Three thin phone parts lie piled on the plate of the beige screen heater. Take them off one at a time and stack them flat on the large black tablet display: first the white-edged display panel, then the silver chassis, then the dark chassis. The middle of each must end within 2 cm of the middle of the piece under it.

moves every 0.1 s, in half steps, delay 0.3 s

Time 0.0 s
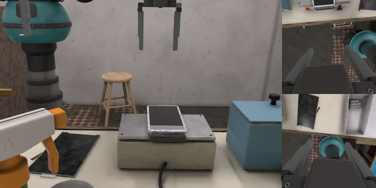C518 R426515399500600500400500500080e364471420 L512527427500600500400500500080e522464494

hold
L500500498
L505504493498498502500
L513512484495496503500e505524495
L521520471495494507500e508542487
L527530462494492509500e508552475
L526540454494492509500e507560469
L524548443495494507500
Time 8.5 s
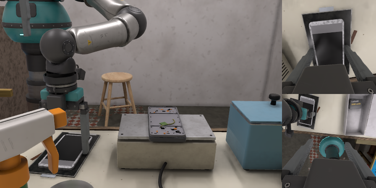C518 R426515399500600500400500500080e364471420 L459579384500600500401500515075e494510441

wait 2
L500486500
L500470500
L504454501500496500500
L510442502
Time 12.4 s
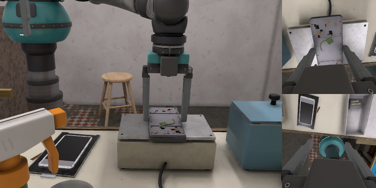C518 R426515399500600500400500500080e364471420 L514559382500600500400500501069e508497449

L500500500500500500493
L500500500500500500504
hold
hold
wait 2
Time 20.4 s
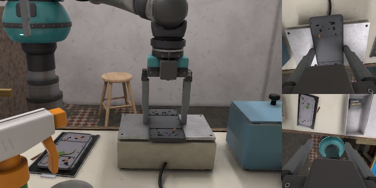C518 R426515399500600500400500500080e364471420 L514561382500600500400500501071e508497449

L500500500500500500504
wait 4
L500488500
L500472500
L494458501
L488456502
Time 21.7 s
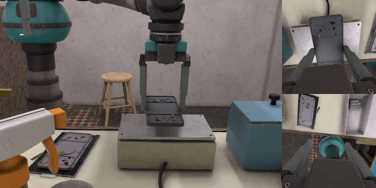C518 R426515399500600500400500500080e364471420 L512552382500600500400500501071e509494450

L498500500e503490505
L480500501e504494503
L459502501500502500500
L439504500500504500500
L425504500500504500500
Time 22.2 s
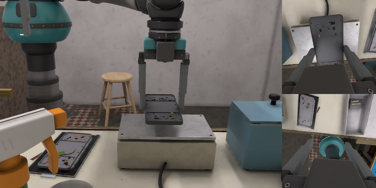C518 R426516399500600500400500500080e364471420 L511552382500600500400500501071e509493450

L415506502500504500500
L408508503500506500500
L404508502500506500500
L404510502502506500500
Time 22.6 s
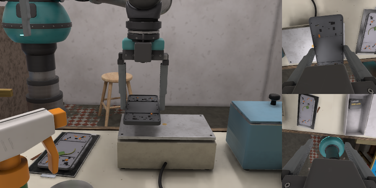C518 R426515399500600500400500500080e364471420 L497553382500600499400500504071e508496449

L406518503
L413528502500504500500
L423546501500506500500
L437562500500506502500e470526483
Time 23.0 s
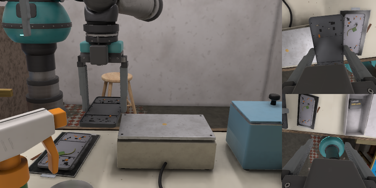C518 R426515399500600500400500500080e364471420 L476555383500600500400500508071e502500444

L462568500500506502500e479524492
L482560499
L494548501500504500500
L500534500
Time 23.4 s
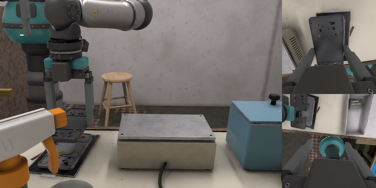C518 R426515399500600500400500500080e364471420 L460566383500600500401500512071e496505440

L500520500
L500512500
hold
hold
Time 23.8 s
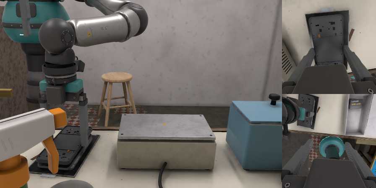C518 R426516399500600500400500500080e364471420 L459576384500600500401500515071e494509441

L500500500500500500510
hold
hold
hold
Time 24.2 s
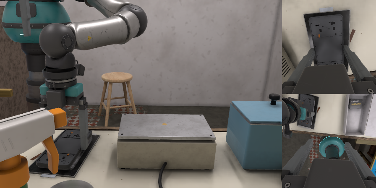C518 R426515399500600500400500500080e364471420 L458577384500600500401500515071e494509441

hold
hold
L502482500
L502464500
L506446499
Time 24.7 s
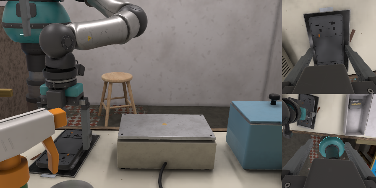C518 R426515399500600500400500500080e364471420 L458577384500600500401500515080e494509441

L512432500
L522426500
L528428501
L528442501
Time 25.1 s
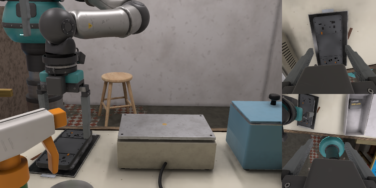C518 R426515399500600500400500500080e364471420 L460565383500600500401500515080e497504441

L522460500
L514480500
L504494501
hold
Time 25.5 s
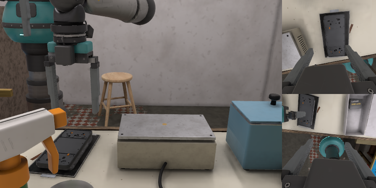C518 R426515399500600500400500500080e364471420 L466553383500600500401500515080e500499441

hold
hold
hold
L500500500
hold
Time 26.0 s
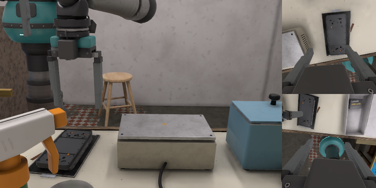C518 R426515399500600500400500500080e364471420 L466552383500600500401500515080e500499441

hold
hold
hold
hold
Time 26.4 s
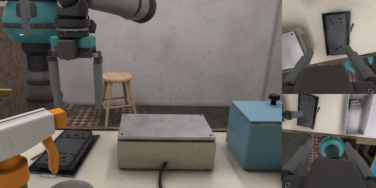C518 R426515399500600500400500500080e364471420 L466552383500600500401500515080e500499441

hold
hold
hold
hold
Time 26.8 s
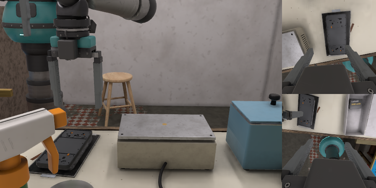C518 R426515399500600500400500500080e364471420 L466552383500600500401500515080e500499441

hold
hold
hold
hold
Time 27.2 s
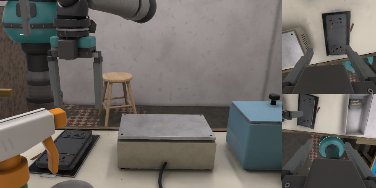C518 R426515399500600500400500500080e364471420 L466552383500600500401500515080e500499441

done
